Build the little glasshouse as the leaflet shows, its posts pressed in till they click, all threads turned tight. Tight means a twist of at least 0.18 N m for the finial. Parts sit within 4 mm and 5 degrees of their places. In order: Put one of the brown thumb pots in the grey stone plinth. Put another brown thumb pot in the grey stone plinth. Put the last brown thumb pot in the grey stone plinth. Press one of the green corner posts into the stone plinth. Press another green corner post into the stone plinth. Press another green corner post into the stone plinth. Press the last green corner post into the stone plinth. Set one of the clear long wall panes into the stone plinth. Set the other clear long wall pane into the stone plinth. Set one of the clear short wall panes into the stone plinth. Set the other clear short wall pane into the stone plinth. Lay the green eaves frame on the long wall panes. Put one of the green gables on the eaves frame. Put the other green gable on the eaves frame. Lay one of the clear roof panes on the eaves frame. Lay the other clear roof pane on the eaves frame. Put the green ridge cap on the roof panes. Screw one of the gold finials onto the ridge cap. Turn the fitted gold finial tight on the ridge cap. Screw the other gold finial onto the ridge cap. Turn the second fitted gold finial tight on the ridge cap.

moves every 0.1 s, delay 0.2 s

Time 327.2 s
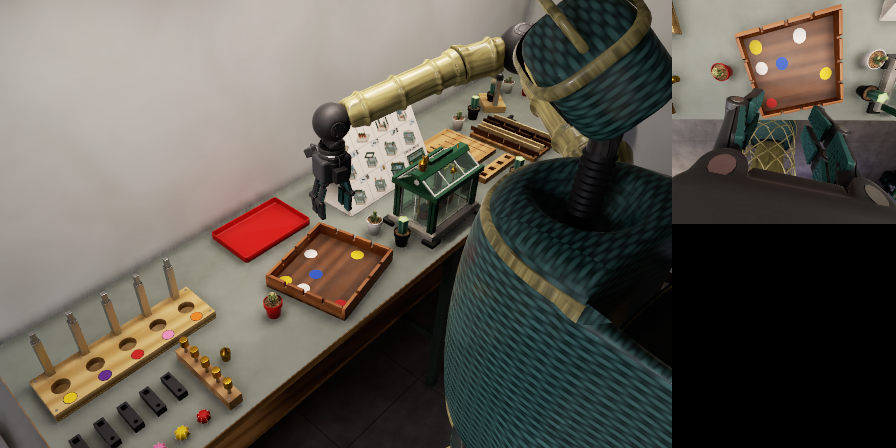C538 R494714536500600501583500556060e605628575

R478503478500481500500e474506496
R479503479500482500500e475504495
R479504479500482500500e474504494
R479505479499481500500e473505493
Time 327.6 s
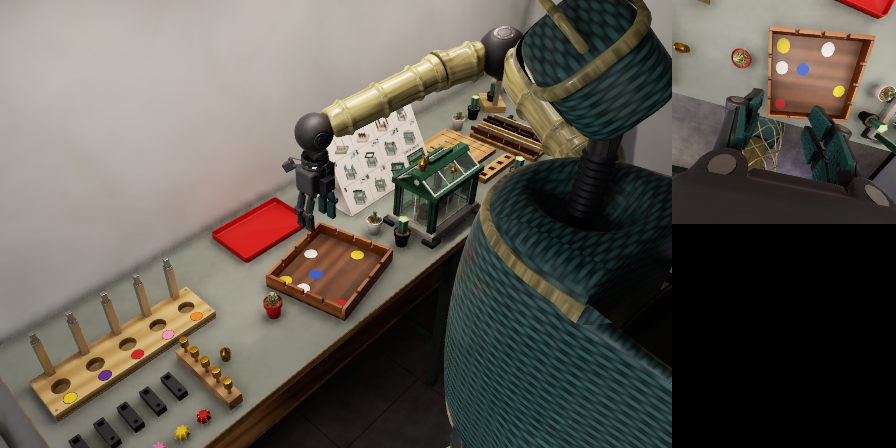C538 R484715527500600501564499577060e592630573

R479504479499481501500e475505493
R479504479500481501500e475504492
R479505479500481500500e473506491
R478506478500482500500e473508491
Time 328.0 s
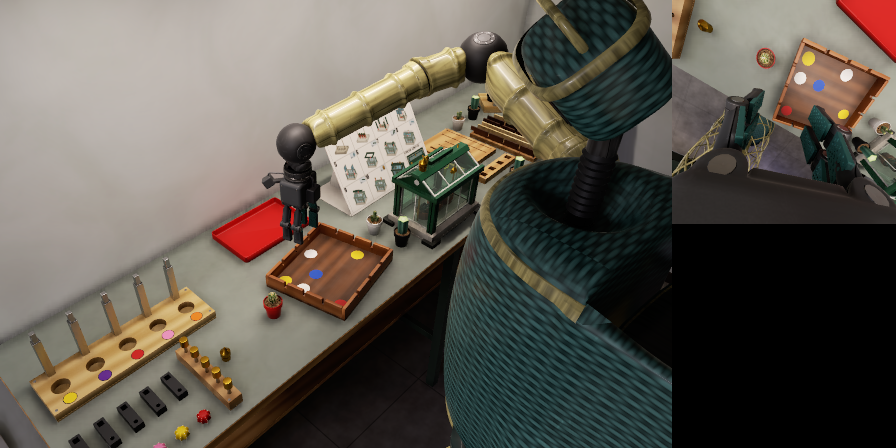C538 R476717520500600500542500591060e584631571

R478507478500482501500e473509490
R478507478500481501500e474506489
R478508478500481500500e473508488
R477509477500481500500e472510487
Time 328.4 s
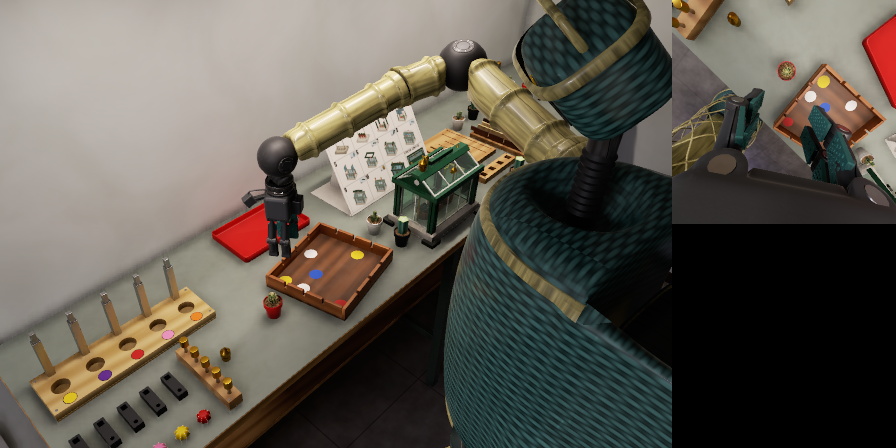C538 R467720510500600500514500599060e572634566

R476510477500481501500e471509485
R476510476500481501500e473508485
R477512476500482501500e472512484
R476514475500482500500e472514483
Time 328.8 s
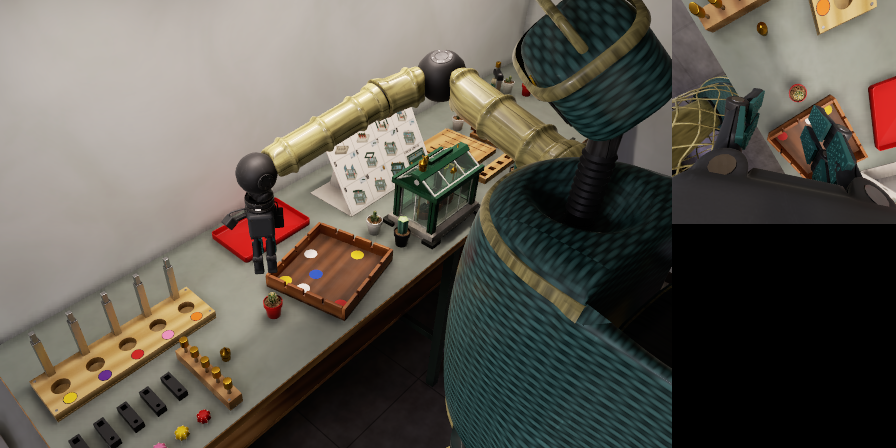C538 R455724499500600500481500598060e556639559

R475516475500481500500e471515481
R474519474500481501500e470516479
R473524474500481501500e471518478
R474529475500482501500e472520477
